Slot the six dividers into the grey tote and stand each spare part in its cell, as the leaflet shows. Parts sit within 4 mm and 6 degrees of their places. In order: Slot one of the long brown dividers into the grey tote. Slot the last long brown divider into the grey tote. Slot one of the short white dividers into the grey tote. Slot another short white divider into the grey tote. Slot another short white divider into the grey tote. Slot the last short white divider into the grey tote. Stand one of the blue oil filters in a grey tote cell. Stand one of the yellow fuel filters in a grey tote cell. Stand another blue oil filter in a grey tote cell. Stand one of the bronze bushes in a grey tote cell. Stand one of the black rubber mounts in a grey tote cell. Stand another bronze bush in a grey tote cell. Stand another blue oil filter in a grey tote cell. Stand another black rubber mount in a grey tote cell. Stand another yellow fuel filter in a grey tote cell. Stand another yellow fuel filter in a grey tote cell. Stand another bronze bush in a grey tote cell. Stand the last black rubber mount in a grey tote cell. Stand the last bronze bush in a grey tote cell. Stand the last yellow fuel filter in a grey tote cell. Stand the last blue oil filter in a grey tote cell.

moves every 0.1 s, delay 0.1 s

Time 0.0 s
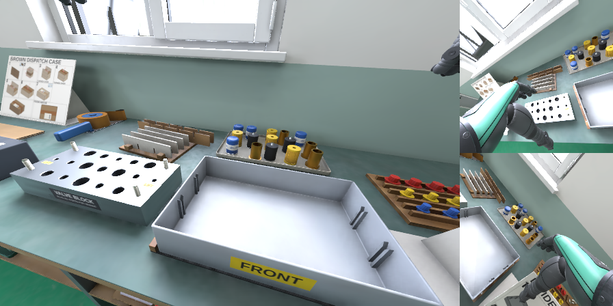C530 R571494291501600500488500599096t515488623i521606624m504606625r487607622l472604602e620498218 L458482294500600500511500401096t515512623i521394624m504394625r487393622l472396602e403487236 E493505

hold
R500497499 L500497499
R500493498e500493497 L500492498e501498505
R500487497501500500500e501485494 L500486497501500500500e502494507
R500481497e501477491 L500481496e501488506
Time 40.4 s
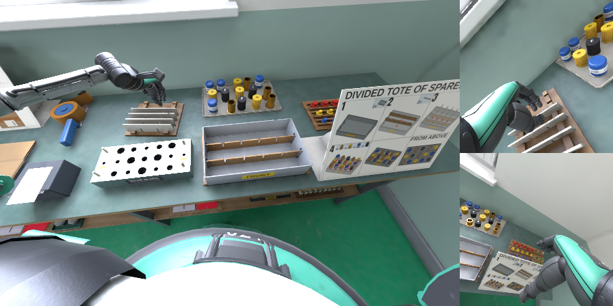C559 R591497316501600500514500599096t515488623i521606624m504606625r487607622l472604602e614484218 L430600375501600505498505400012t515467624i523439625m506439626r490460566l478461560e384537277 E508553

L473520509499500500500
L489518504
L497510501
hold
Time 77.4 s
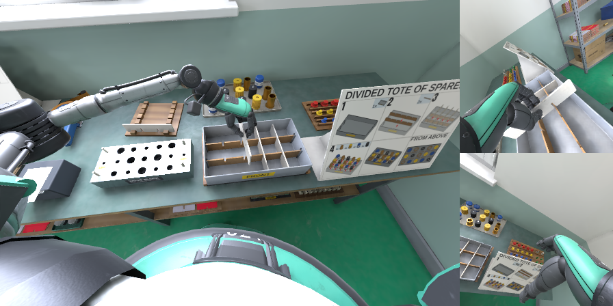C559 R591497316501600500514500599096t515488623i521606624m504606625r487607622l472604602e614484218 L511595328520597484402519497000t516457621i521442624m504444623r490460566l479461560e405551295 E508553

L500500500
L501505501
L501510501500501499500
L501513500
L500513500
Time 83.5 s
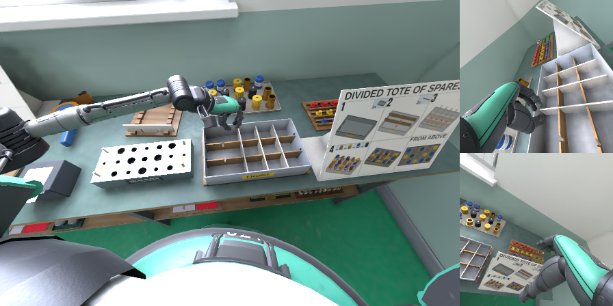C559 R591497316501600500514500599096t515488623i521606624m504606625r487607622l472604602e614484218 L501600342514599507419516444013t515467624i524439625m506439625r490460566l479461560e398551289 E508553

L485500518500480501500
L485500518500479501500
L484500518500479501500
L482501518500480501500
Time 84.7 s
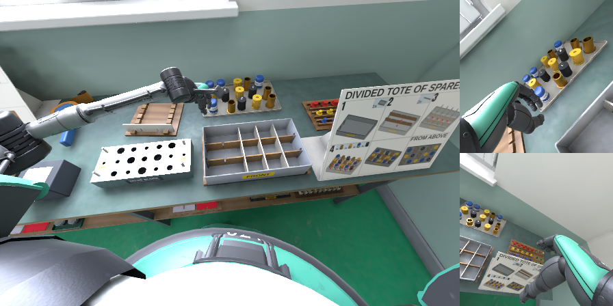C559 R591497316501600500514500599096t515488623i521606624m504606625r487607622l472604602e614484218 L475601364503599511489511401013t515467624i524439625m506439625r490460566l479461560e398552288 E508553

L447501508498483501500
L443501503498486501500
L442501497498491501500
L442501491497495500500
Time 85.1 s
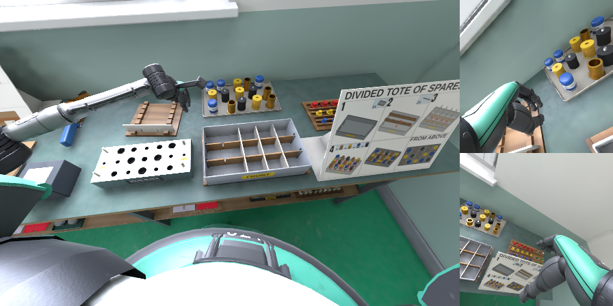C559 R591497316501600500514500599096t515488623i521606624m504606625r487607622l472604602e614484218 L454602368499600509514509401013t515467624i524439625m506439625r490460566l479461560e392550283 E508553

L443501486498500500500
L444501482498504500500
L446503478498509500500
L450505478497512500500
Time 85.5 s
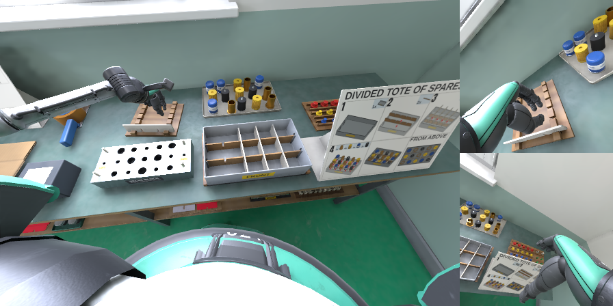C559 R591497316501600500514500599096t515488623i521606624m504606625r487607622l472604602e614484218 L431602363499600506515506401013t515467624i524439625m506439625r490460566l479461560e381541269 E508553

L465513484498511500500
L481518492499509500500
L493515497
hold
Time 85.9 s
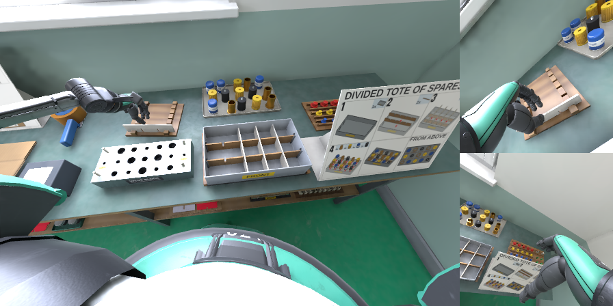C559 R591497316501600500514500599096t515488623i521606624m504606625r487607622l472604602e614484218 L416606357500600504502504400013t515467624i524439625m506439625r490460566l479461560e376533259 E508553

hold
hold
L502504499500501500500
L504509498
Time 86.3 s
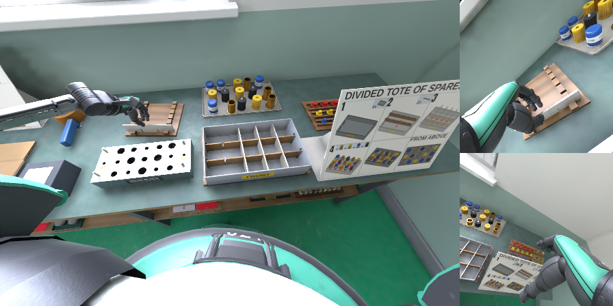C559 R591497316501600500514500599096t515488623i521606624m504606625r487607622l472604602e614484218 L415609356500600503499503400013t515467624i524439625m506439625r490460566l479461560e376533259 E508553

L503513499
L501513500
L500514500
L500512499
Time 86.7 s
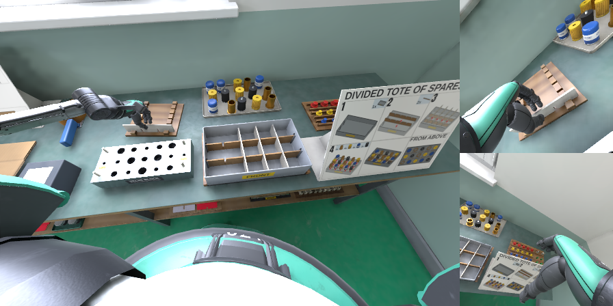C559 R591497316501600500514500599096t515488623i521606624m504606625r487607622l472604602e614484218 L416612356500600503498503400013t515467624i524439625m506439625r490460566l479461560e376535260 E508553

L500507499
hold
hold
hold
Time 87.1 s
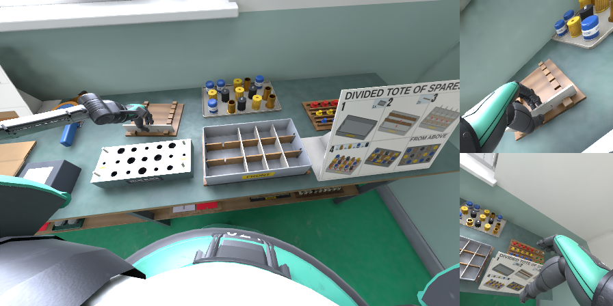C559 R591497316501600500514500599096t515488623i521606624m504606625r487607622l472604602e614484218 L416616356500600503498503400013t515467624i524439625m506439625r490460566l479461560e376536260 E508553

Lt501490499i498507498m499507497
Lt502486496
Lt502486496i498507498m499507497
Lt503484493i498507497m499507496
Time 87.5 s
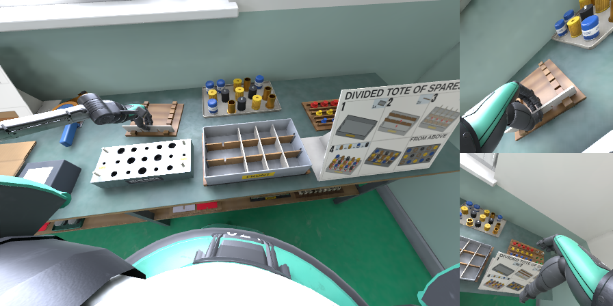C559 R591497316501600500514500599096t515488623i521606624m504606625r487607622l472604602e614484218 L416616356500600503498503400001t516460623i522444624m505444623r490460566l479461560e376536260 E508553

Lt503483492
hold
L500500500
hold
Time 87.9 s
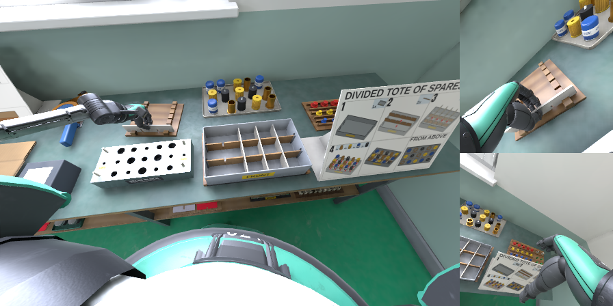C559 R591497316501600500514500599096t515488623i521606624m504606625r487607622l472604602e614484218 L416616356500600503498503400000t516458622i521444624m503444622r490460566l479461560e376536260 E508553

Lt503485493
hold
hold
L500492499501500500500
L500484499502502499500
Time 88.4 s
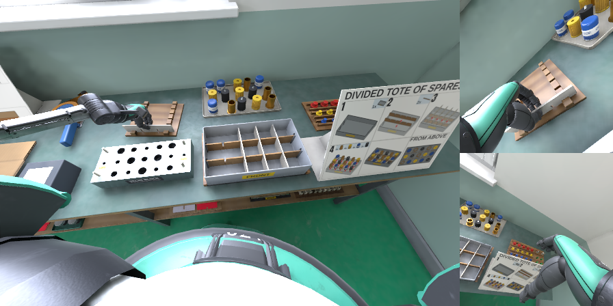C559 R591497316501600500514500599096t515488623i521606624m504606625r487607622l472604602e614484218 L416616356500600503498503400000t516458622i521444624m503444622r490460566l479461560e376536260 E508553

L500478499505506498500
L499475498507509498500
L499468498506508498500
L500463499
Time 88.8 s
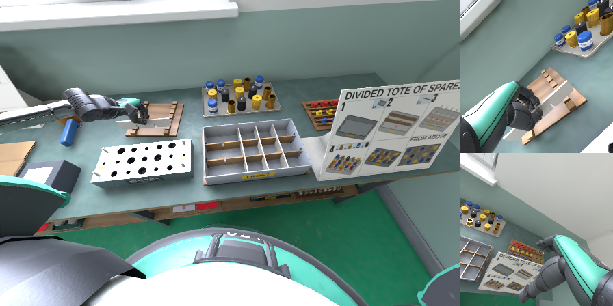C559 R591497316501600500514500599096t515488623i521606624m504606625r487607622l472604602e614484218 L416607355503599510490511401000t517457621i521442624m503445622r490460566l479461560e375532256 E508553

L501466500501502499500
L500475500
L500486500
hold
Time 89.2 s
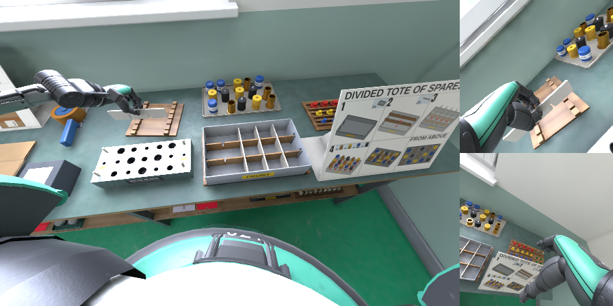C559 R591497316501600500514500599096t515488623i521606624m504606625r487607622l472604602e614484218 L416595355504599512487513402000t517457621i521442624m503445622r490460566l479461560e374526252 E508553

L500499500
hold
L501499500
L507496497500504500500
L514491494500508499500
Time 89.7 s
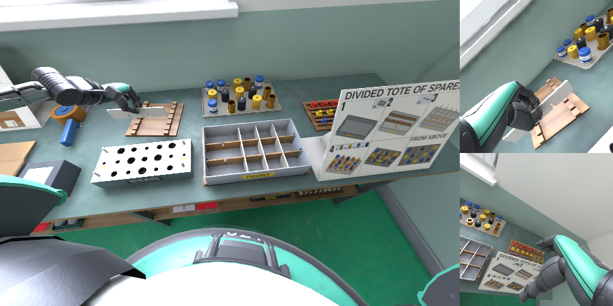C559 R591497316501600500514500599096t515488623i521606624m504606625r487607622l472604602e614484218 L416594355504599512487512402000t517457621i521442624m503445622r490460566l479461560e374526252 E508553

L524488491500513499500
L532487488500517499500
L536488487500519498500
L535488487499520498500
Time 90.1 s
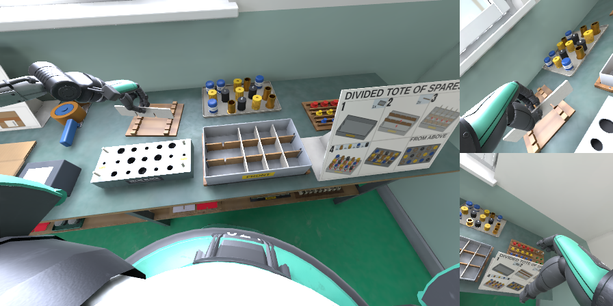C559 R591497316501600500514500599096t515488623i521606624m504606625r487607622l472604602e614484218 L425590352507599511471513405000t517457621i521442624m503445622r490460566l479461560e374525251 E508553

L535491487499520498500
L534492487499520498500
L534494487499519498500
L534495487499519498500
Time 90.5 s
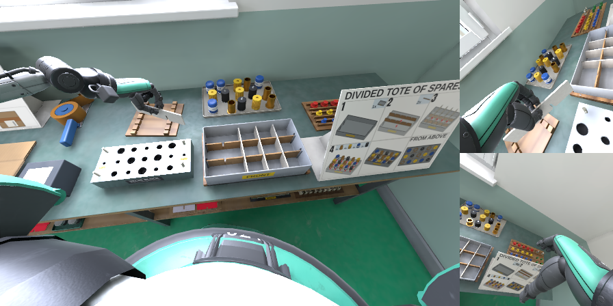C559 R591497316501600500514500599096t515488623i521606624m504606625r487607622l472604602e614484218 L441586346512599507444513418000t517457621i521442624m503445622r490460566l479461560e374526253 E508553

L534497488499520498500
L533498488499520498500
L533500488499519498500
L533501487498519498500e508513521
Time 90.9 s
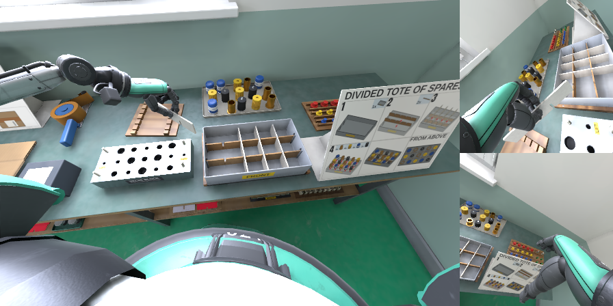C559 R591497316501600500514500599096t515488623i521606624m504606625r487607622l472604602e614484218 L455584341516599503424514437000t517457621i521442624m503445622r490460566l479461560e376531259 E508553

L534503488498519498500
L534503488498520498500
L534506487498520498500
L534507488499519499500
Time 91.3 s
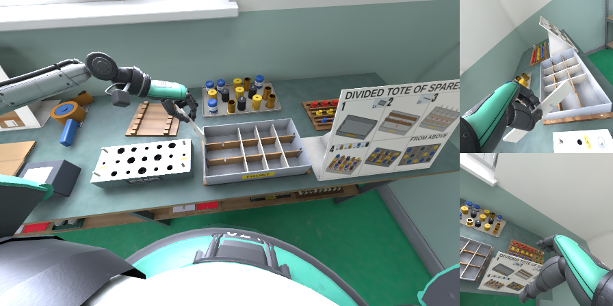C559 R591497316501600500514500599096t515488623i521606624m504606625r487607622l472604602e614484218 L469586335518598495410515460000t517457621i521442624m503445622r490460566l479461560e379537267 E508553

L534509488499519499500
L535510487498519499500
L536512487498519499500
L535513488498518499500
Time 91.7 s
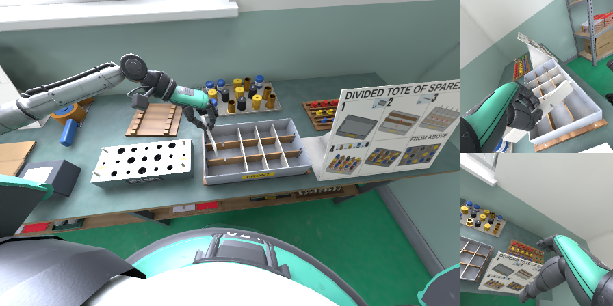C559 R591497316501600500514500599096t515488623i521606624m504606625r487607622l472604602e614484218 L483590330517598488402516485000t517457621i521442624m503445622r490460566l479461560e386545278 E508553

L527512491499515499500
L518510493499510500500e515507514
L509507496500505500500
hold
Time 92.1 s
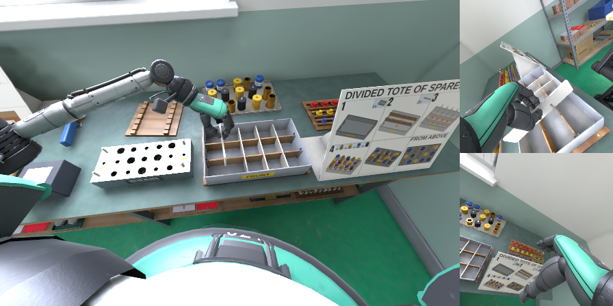C559 R591497316501600500514500599096t515488623i521606624m504606625r487607622l472604602e614484218 L493594326515597484401516503000t517457621i521442624m503445622r490460566l479461560e395551286 E508553

hold
hold
L500504500500500499500
L500509499501501498500
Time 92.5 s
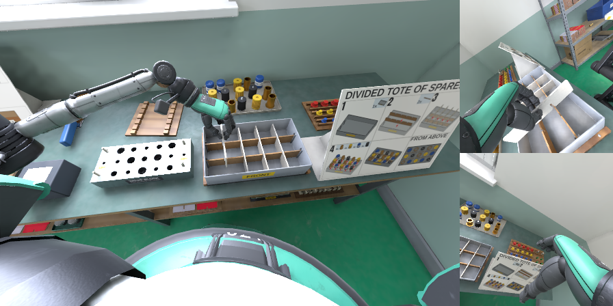C559 R591497316501600500514500599096t515488623i521606624m504606625r487607622l472604602e614484218 L494595326515597484401516504000t517457621i521442624m503445622r490460566l479461560e396551287 E508553

L500513498
L500513499
L500513499
L500512499
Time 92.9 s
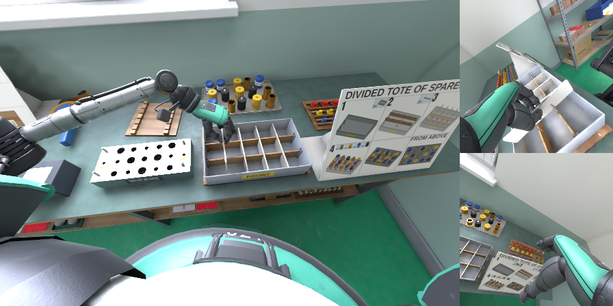C559 R591497316501600500514500599096t515488623i521606624m504606625r487607622l472604602e614484218 L494600326517597485402518505000t517457621i521442624m503445622r490460566l479461560e396553286 E508553

L500510500
L500507501
L500505502502500500500
L499505501504500500500
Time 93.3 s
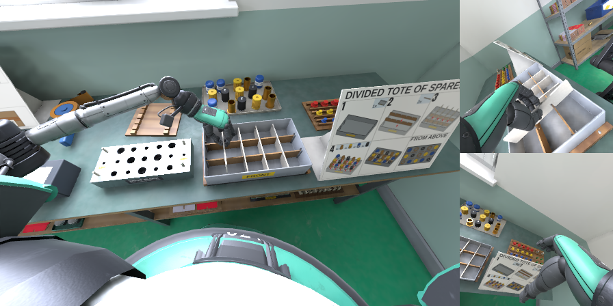C559 R591497316501600500514500599096t515488623i521606624m504606625r487607622l472604602e614484218 L494603326517597485402518505000t517457621i521442624m503445622r490460566l479461560e396555286 E508553

L499506500507499500500
L499507499509499501500
L500508499509500501500
L500507499508500501500
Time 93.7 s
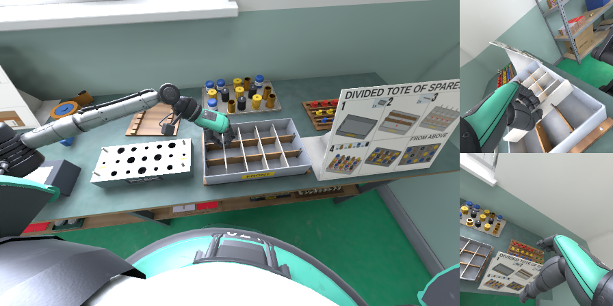C559 R591497316501600500514500599096t515488623i521606624m504606625r487607622l472604602e614484218 L494606326516599494402517507000t518457621i521442625m503445622r490460566l479461560e395555284 E508553

L500504500
hold
L500500501501500500500
hold
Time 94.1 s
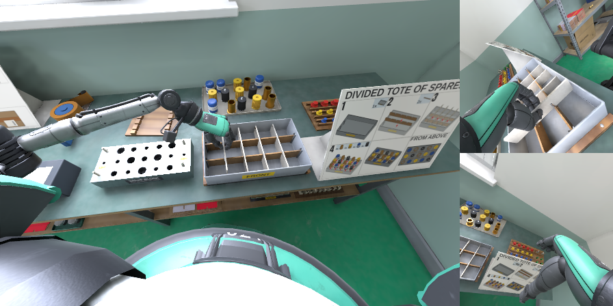C559 R591497316501600500514500599096t515488623i521606624m504606625r487607622l472604602e614484218 L494608325516599500401515507000t518457621i521442625m503445622r490460566l479461560e394555283 E508553

hold
L500502501
L499504500500501500500
L499508501
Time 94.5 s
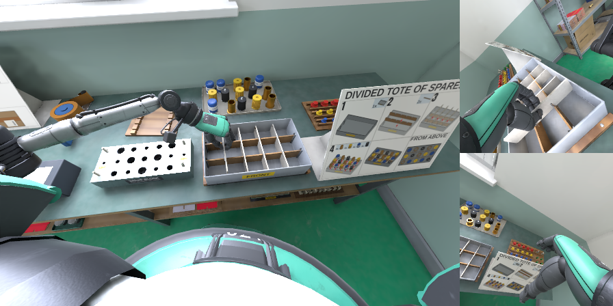C559 R591497316501600500514500599096t515488623i521606624m504606625r487607622l472604602e614484218 L494608325515599500401515508000t518457621i521442625m503445622r490460566l479461560e394555283 E508553

L500510501
L500511502
L500511501
L499510501
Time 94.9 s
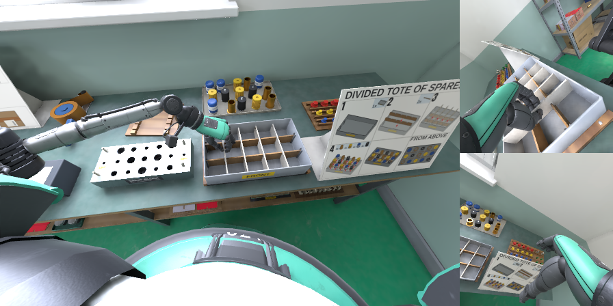C559 R591497316501600500514500599096t515488623i521606624m504606625r487607622l472604602e614484218 L494612325515599500402515509000t518456621i521442625m503445622r490460566l479461560e394556283 E508553

L499510501
L500510500
L500510500
L500506500
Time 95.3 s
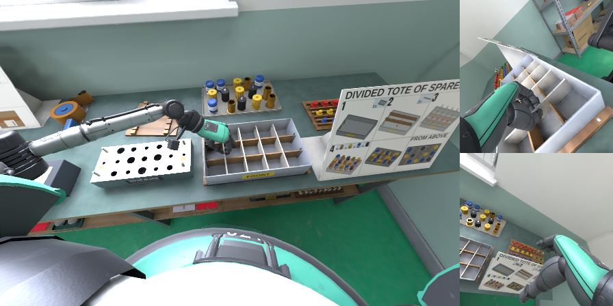C559 R591497316501600500514500599096t515488623i521606624m504606625r487607622l472604602e614484218 L494616325515599500402515509000t518456621i521442625m503445622r490460566l479461560e395558282 E508553

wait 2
L500501501t501490496i500507498m500505498
Lt500496498i500502499m500502499
Lt500501500i500499500m500499500
Lt500501500
Lt500502500i500498500m500498500
